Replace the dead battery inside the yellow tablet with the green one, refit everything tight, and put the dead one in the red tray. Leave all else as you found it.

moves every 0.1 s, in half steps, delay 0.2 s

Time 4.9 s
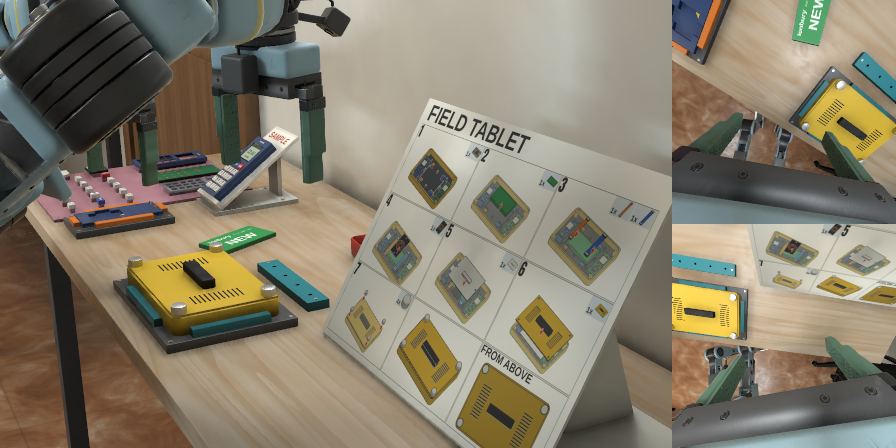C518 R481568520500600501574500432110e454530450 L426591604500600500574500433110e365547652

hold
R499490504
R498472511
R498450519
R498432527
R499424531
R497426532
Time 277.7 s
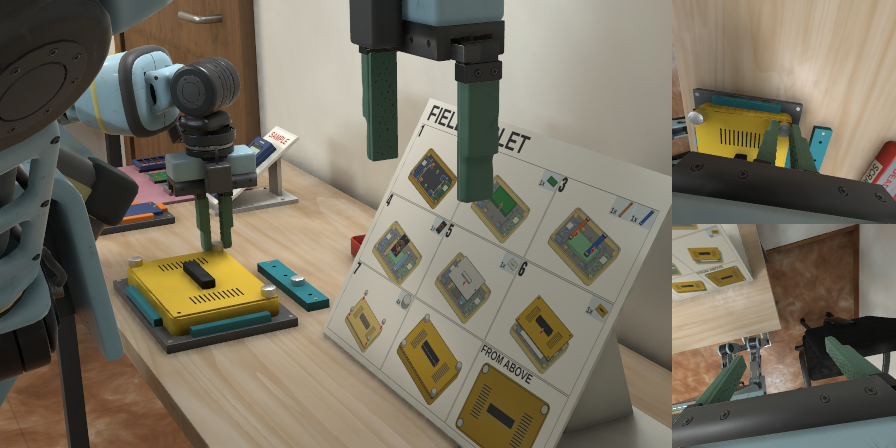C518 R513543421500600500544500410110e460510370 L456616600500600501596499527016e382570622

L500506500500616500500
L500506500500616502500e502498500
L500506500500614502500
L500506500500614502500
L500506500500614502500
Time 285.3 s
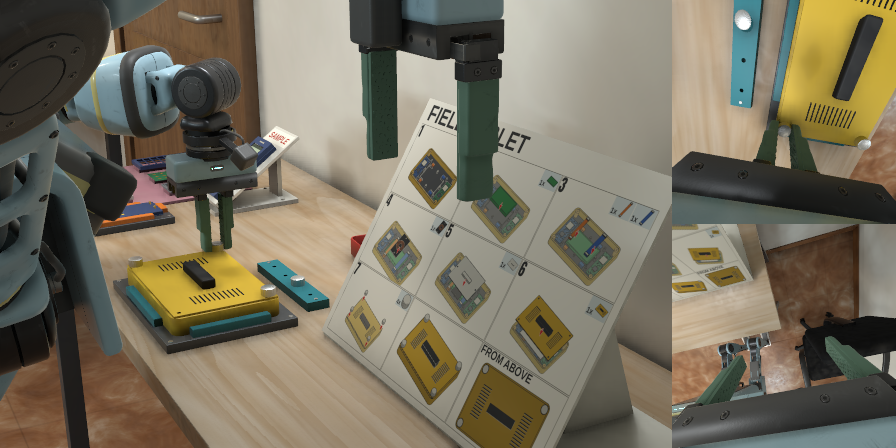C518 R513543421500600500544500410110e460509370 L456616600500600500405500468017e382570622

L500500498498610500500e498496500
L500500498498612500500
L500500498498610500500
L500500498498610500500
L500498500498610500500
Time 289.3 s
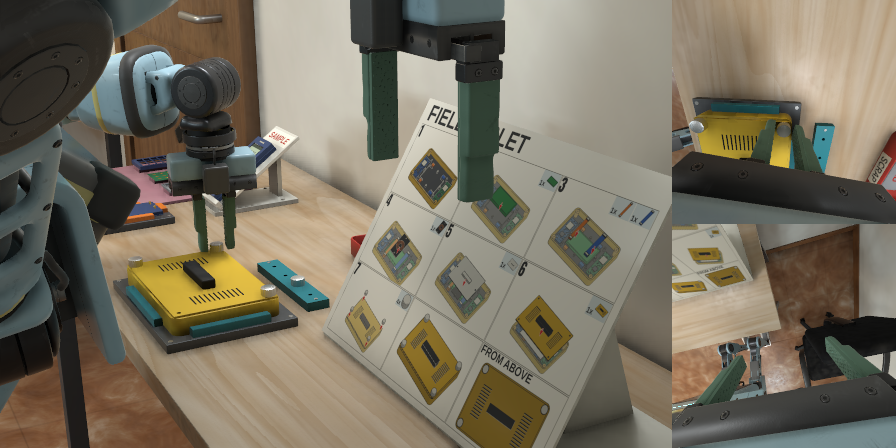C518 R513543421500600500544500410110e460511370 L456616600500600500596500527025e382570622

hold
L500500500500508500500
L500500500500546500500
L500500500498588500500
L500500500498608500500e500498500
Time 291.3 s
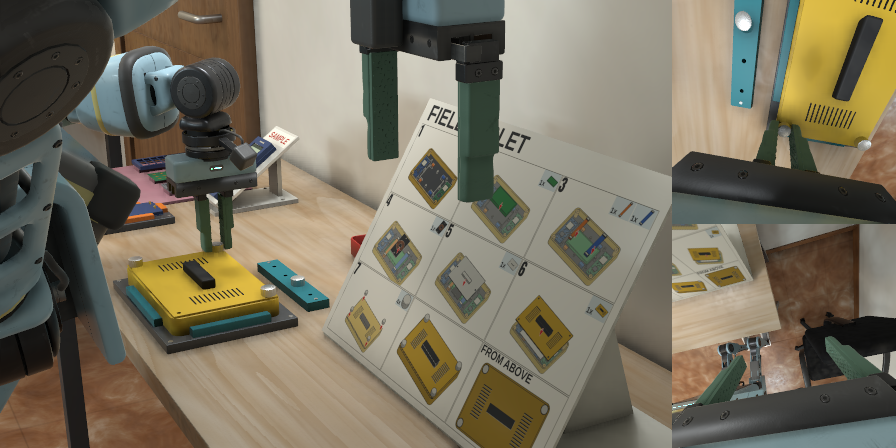C518 R513543421500600500544500410110e460511370 L456616600500600500405500468017e382571622

L500500500498610500500
L500500500498610500500e500496500
L500500500500610500500
L500500500500610500500
L500500500500610500500
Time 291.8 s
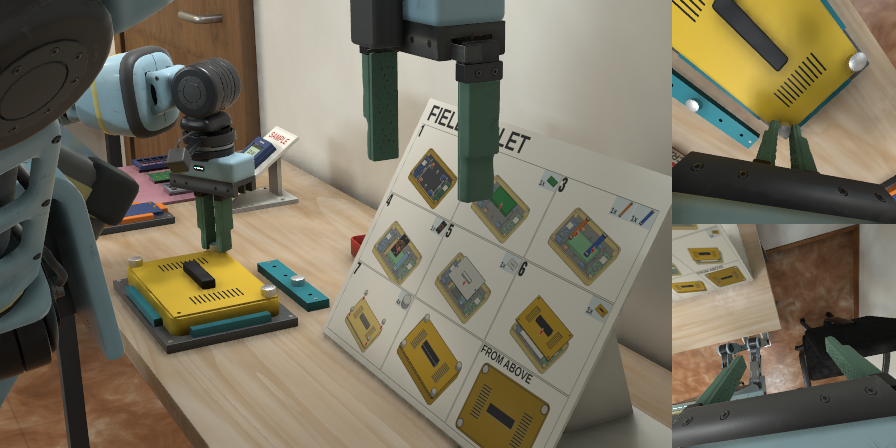C518 R513543421500600500544500410110e460510370 L456616600500600500423500564017e382570622

L500500500500604500510
L500500500500566500508
hold
L500498500500504500500
hold
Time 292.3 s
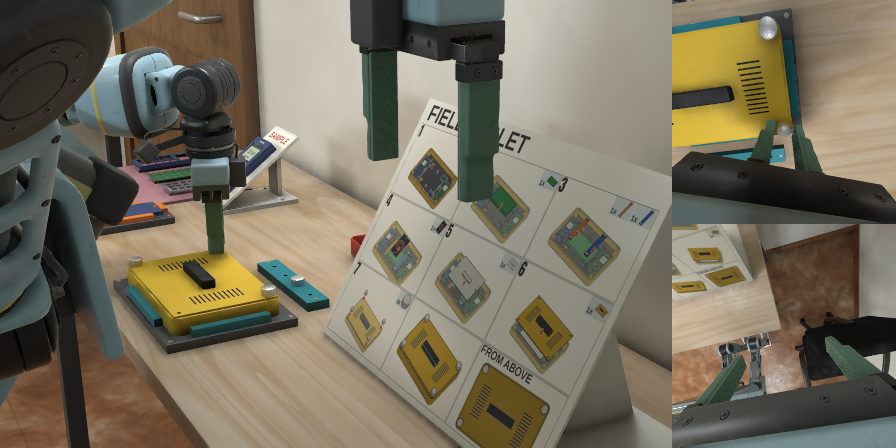C518 R513543421500600500544500410110e460510370 L456616600500600500492500600025e382571622

hold
hold
L500500500500454500500e500492500
L500500500500408500500
L500500500500390500500
L500502500500390500500
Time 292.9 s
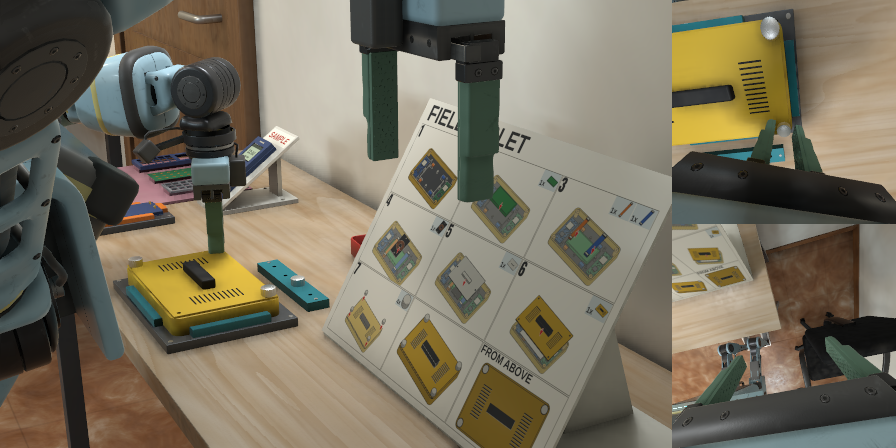C518 R513543421500600500544500410110e460510370 L456616600500600500480500598025e382570622

L500500500500390500500e500498500
L500500500500390500500
L500500500502390500500
L500500500502390501500
L500500500500390500500e498496500
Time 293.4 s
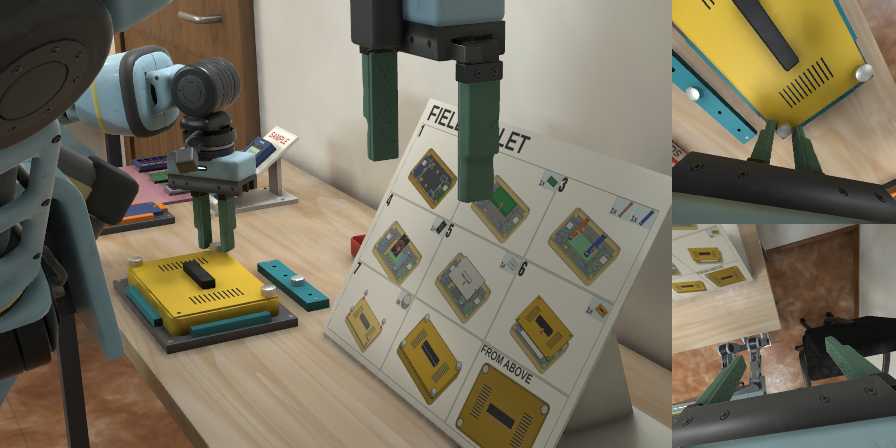C518 R513543421500600500544500410110e460510370 L456616600500600500406500535025e382570622

L500500500500390500500
L500500500500388500500
L500500500500390500500
L500500500500390500500e498496500
L500500500500390500500
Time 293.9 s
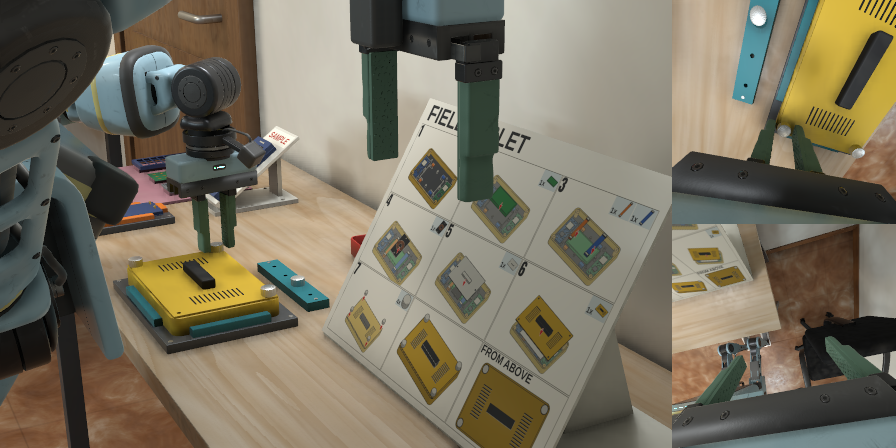C518 R513543421500600500544500410110e460510370 L456616600500600500422500438025e382570622

L500500500502390500500
L500500500502390500500
L500500500500390500500e500496500
L500500500500390500500
L500500500500388500500
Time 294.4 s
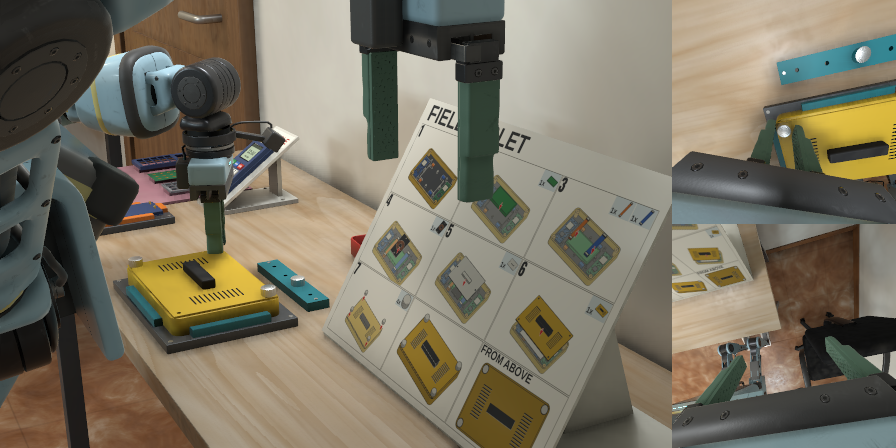C518 R513543421500600500544500410110e460510370 L456616600500600500512500401025e382570622

L500502500500390500500
L500500500500390500500e498496500
L500500500502390500500
L500498500502390500500
L500500500500396500500
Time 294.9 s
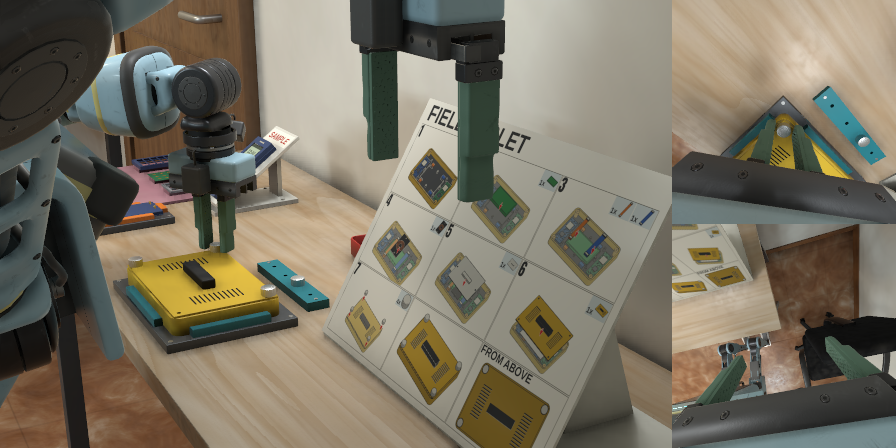C518 R513543421500600500544500410110e460510370 L456616600500600500591500458025e382570622

L500500500500434500500
L500500500500476500500
hold
L500500500500500500485
hold
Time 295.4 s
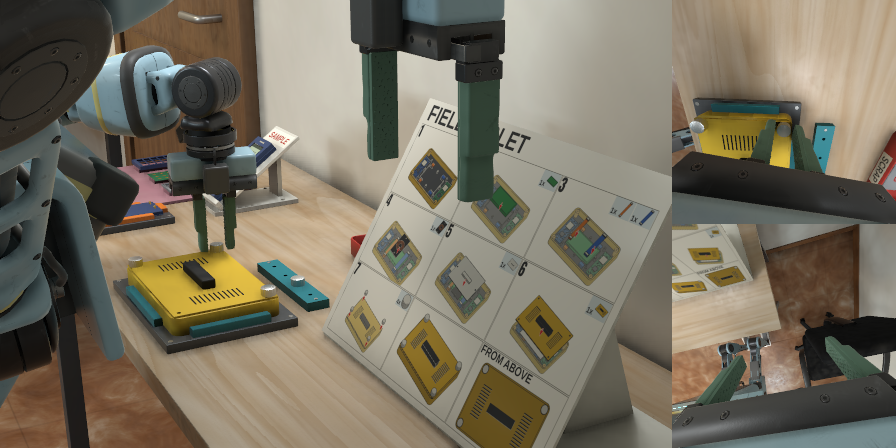C518 R513543421500600500544500410110e460510370 L456616600500600500596500527025e382570622

hold
hold
L500500500500508500500
L500500500500546500500
L500500500500586500500e498494500
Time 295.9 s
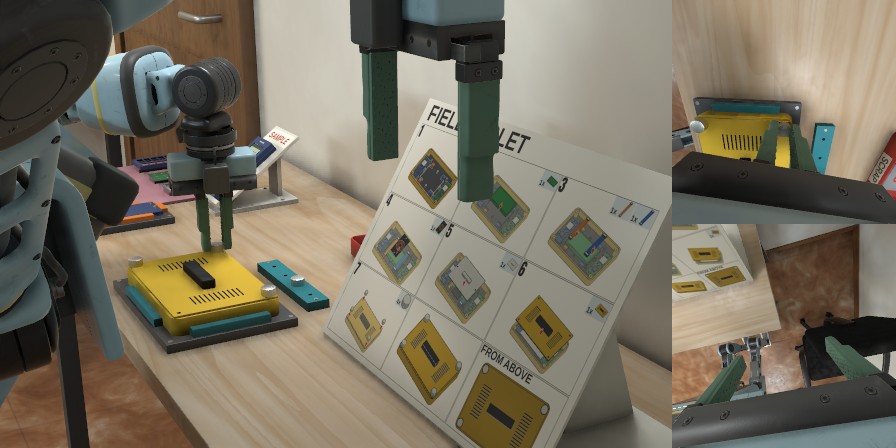C518 R513543421500600500544500410110e460510370 L456616600500600500596500527017e382570622

L500500500500606500500
L500500500498610500500
L500500500498610500500
L500500500498610500500e498498500
L500500500500610500500
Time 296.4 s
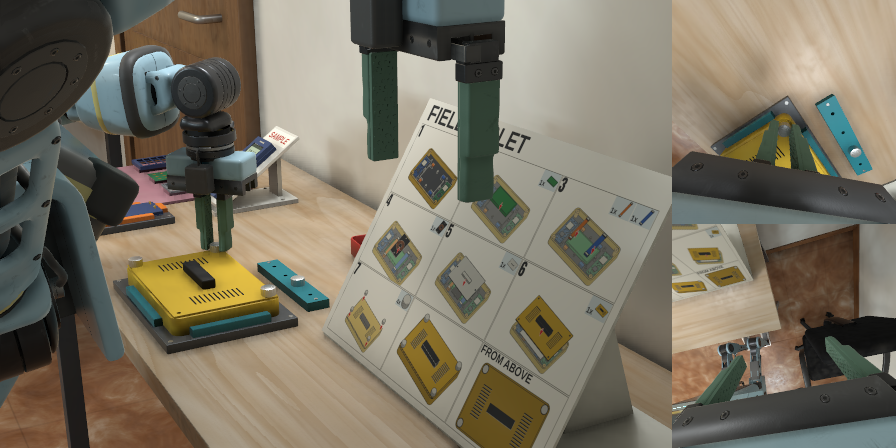C518 R513543421500600500544500410110e460510370 L456616600500600500590500456017e382570622

L500500500500612500500
L500500500498612500500
L500500500498610500500e500496500
L500500500498610500500
L500500500500610500500
